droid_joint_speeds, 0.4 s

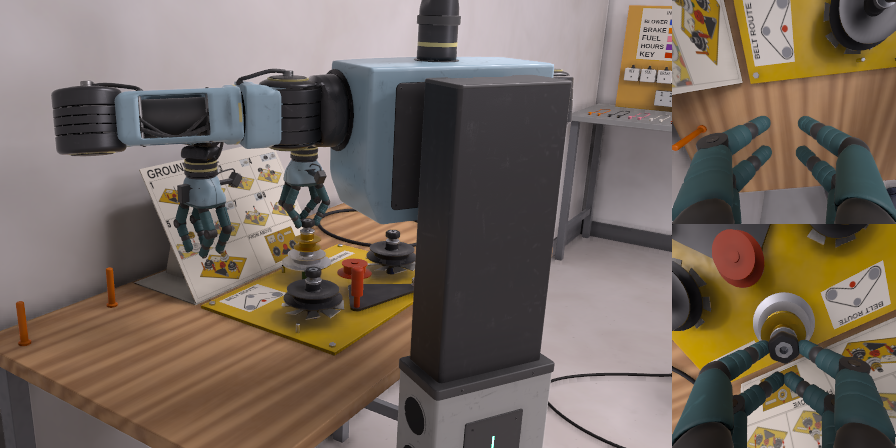R joints 84 4 -97 70 87 -81 -27, 493 37 145, 0 0 -100, -6 100 0, 26, tips 18 -21 131, 19 21 131, -19 7 127, -19 -6 127. L joints 90 85 -103 133 -99 80 -108, 341 300 166, 0 0 -100, -92 -39 0, 28, tips 19 22 131, 19 -22 131, -19 -22 131, -19 21 131. Torso joints 781. Base. Camera -892 616 608, 86 -41 -30, -42 -91 2

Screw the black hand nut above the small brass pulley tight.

[0.01, 0.16, 0.00, 0.23, 0.00, 0.00, 2.21, 0.91, 0.000, 0.000, 0.000, 0.000, 0.004, 0.004, 0.000, 0.000, 0.000, 0.000, 0.000, 0.000, 0.01, 0.01, 0.01, 0.00, 0.02, 0.02, 0.00, 0.75, 0.000, 0.000, 0.000, 0.000, 0.000, 0.000, 0.000, 0.000, 0.000, 0.000, 0.000, 0.000, -0.006, 0.000, 0.000, 0.000]
